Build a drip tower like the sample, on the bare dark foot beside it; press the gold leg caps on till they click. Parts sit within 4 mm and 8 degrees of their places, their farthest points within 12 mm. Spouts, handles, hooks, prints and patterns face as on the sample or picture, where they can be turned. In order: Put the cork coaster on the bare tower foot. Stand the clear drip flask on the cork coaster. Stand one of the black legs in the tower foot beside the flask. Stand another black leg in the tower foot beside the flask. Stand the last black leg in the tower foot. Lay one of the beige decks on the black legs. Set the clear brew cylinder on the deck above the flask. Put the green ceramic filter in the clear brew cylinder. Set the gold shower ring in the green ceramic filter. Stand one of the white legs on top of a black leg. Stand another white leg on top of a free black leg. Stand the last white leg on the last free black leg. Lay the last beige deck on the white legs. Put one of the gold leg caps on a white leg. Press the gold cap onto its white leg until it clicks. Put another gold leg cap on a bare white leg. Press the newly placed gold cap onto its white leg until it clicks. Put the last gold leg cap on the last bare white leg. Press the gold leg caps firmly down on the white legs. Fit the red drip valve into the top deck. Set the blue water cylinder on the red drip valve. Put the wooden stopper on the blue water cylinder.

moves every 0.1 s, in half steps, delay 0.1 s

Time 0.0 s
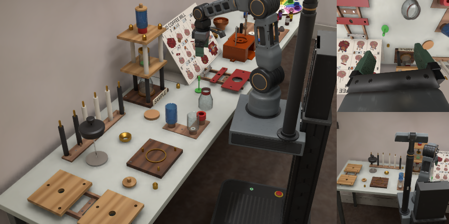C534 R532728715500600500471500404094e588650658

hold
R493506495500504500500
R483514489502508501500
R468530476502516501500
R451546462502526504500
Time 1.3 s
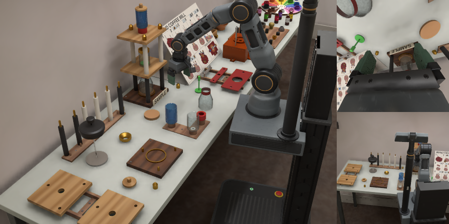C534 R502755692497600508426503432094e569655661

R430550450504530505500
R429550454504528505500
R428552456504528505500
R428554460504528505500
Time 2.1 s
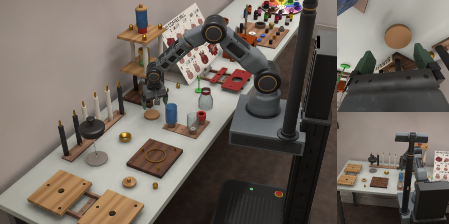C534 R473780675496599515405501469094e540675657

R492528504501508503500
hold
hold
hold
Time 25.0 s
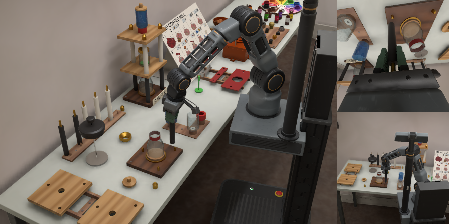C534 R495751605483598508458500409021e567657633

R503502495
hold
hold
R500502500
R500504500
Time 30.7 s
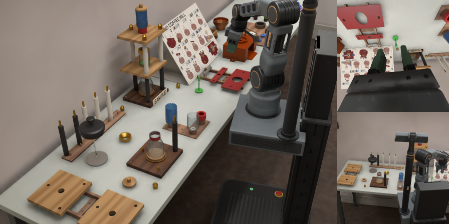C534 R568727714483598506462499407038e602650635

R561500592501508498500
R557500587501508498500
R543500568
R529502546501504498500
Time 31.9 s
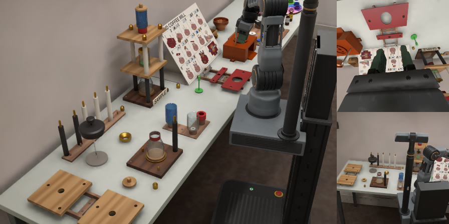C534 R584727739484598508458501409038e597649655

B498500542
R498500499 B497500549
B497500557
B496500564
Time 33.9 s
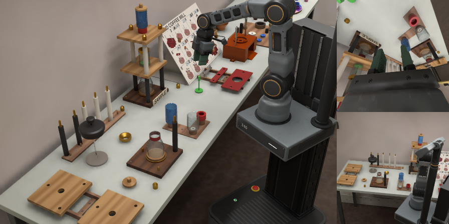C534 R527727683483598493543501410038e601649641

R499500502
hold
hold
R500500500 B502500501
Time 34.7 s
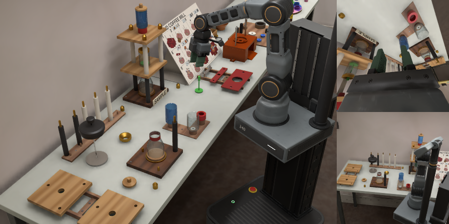C534 R522727679483598492545501411038e598649638

B543501526
B550501528
B556501531
B561502535
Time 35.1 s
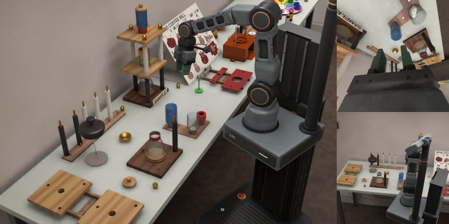C534 R504727659484598491552501415038e584649626

R498500496 B564502538
B566502538
B567502539
B568503539
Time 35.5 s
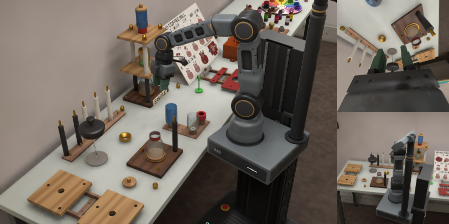C534 R480727627485598489562501421038e564649604

B565503538
B562502534
B558502532
B553502530
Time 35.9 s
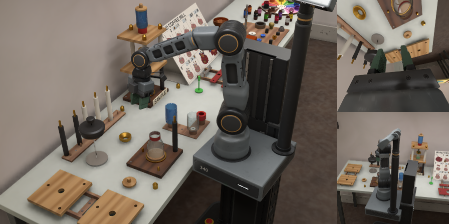C534 R461727593487598488570501429038e546649580

B546502527
B539501520
R501500503 B530501516
R501500503 B521501511
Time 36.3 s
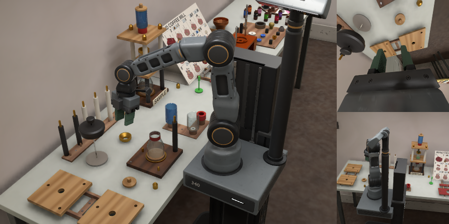C534 R450727569488598487576501435038e535649561

B512500507
hold
hold
hold
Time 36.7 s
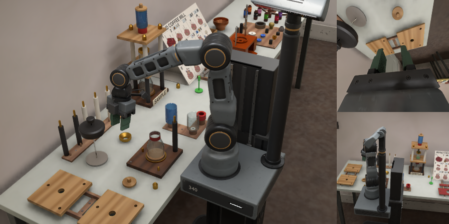C534 R448727564488598487577501436038e532649556

hold
R487502513500502500500 B500500500
R473502532
R451504554500504500500
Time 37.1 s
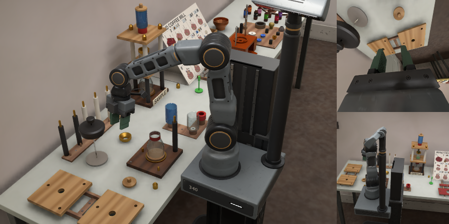C534 R446727566488598487576501435038e531649556

R435506570500508500500
R429506580500510500500
R426504583500510500500
R426500580502510501500
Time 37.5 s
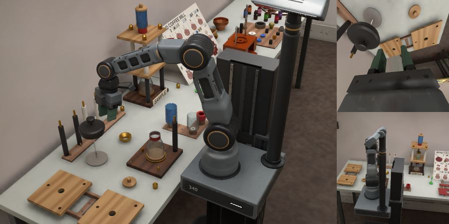C534 R432728582488598487572500431038e517652562

R424500579502512501500
R424502579500514500500
R423506581500516500500
R424516579502516501500
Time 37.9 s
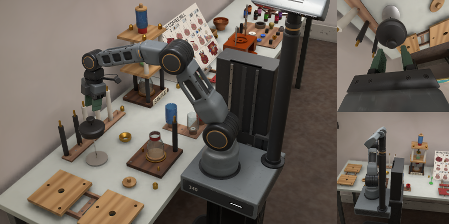C534 R416729600487598488566499424038e500661571

R425526575502516501500
R428538570500518500500
R434548561500518500500
R453546543502514501500
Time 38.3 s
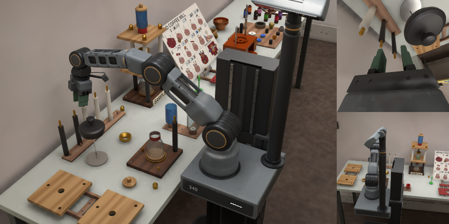C534 R400735616486598490555499417038e484678582

R471538524502510501500
R487520508
hold
hold
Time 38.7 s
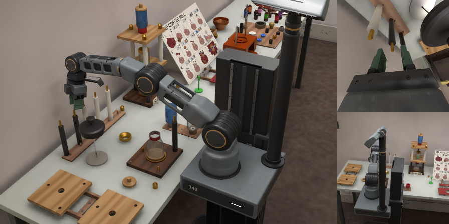C534 R395742621485599491550500414038e477691586

hold
R493514500
R489532498500502500500
R488552497
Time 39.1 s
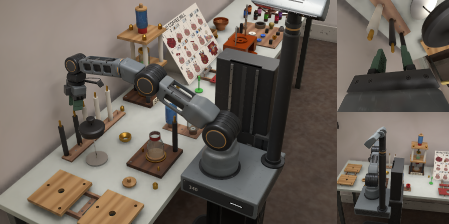C534 R394744621485598491550500414038e477692586

R489562495
R492558494
R493548495
R495536497
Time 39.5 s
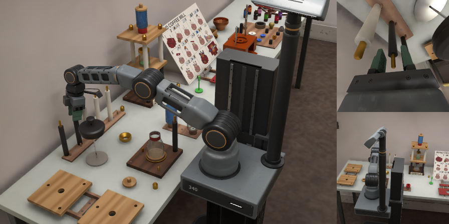C534 R392757620485598491550500413038e475697587

R497522498
R498510499
hold
hold
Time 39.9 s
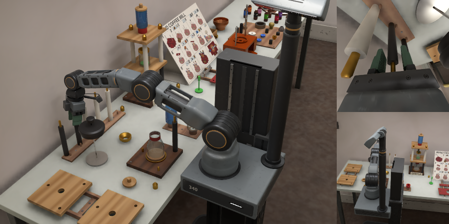C534 R391761620485598491550500413038e474699587

R500500500500500500462
hold
hold
hold
hold
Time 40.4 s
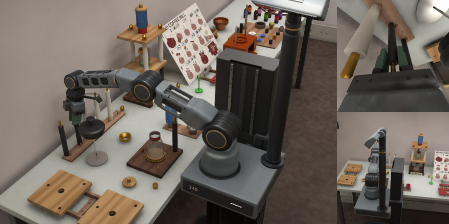C534 R391761620485598491550500413022e474699587

hold
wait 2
R500482500
R503462499
R513446502
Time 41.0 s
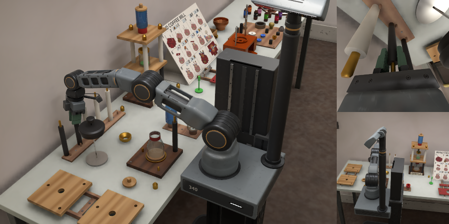C534 R391760620485598491550500413021e474699587

R528442505
R555444508500502500500
R582450508500506500500
R599460504500510500500
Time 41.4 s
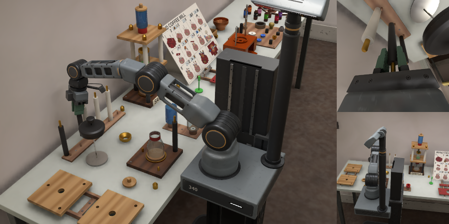C534 R398748621485598492549500413021e480687586

R604474501500514500500
R603486491498516499500
R602496482499516497500
R601506472499516497500
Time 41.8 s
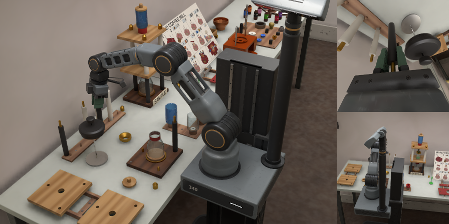C534 R420742620483598493540500408021e497667581

R598516463501518498500
R592524454501518498500
R590528450498518499500
R589530452498518499500
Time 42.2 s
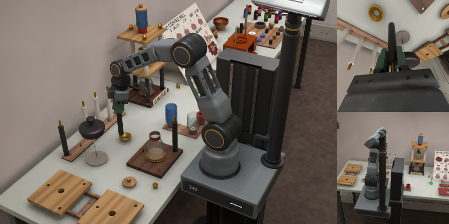C534 R441745612483598496528501404021e513656572

R585530457500518500500
R565524469499514497500
R544518482499510497500
R520510492
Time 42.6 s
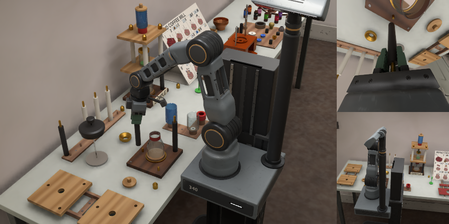C534 R459751603482598498515500401021e524651565

hold
hold
hold
R500502500
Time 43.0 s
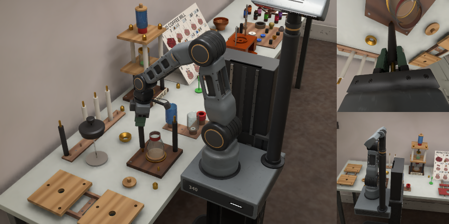C534 R462752602483599498513500401021e525651564

R500504500
R500510500
R500516500
R498520499
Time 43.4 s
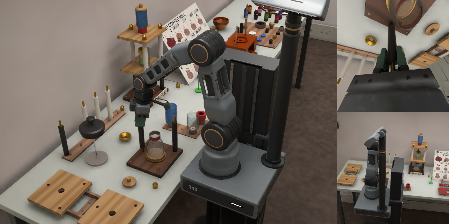C534 R462753602483599498513500401021e525651565

R498522499
R500524500
R500528500
R501528498
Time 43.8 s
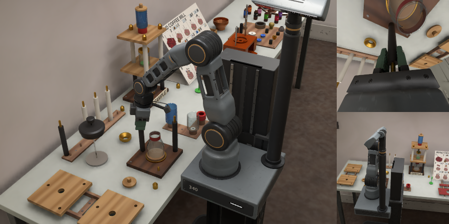C534 R462757602483599498513500401021e522652566

R501526498
R501528498
R499532497
R501536496
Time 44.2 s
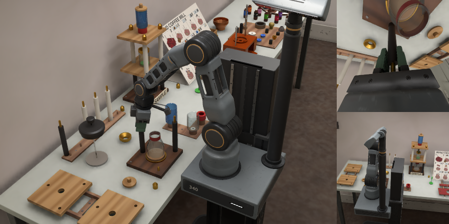C534 R462759602482598498513500401021e521652567

R501538496
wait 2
R501520498
R500504500498500499510
R500500500
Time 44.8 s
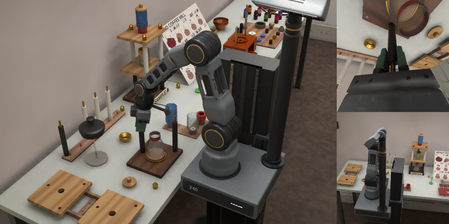C534 R462759602482598498513500401021e522652567

hold
hold
hold
hold
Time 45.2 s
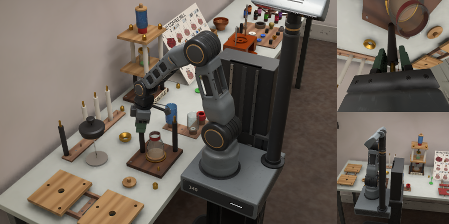C534 R462759602483598497513500401031e522652567

R500498500
R503484499
R506464502
R511442502
R512428501
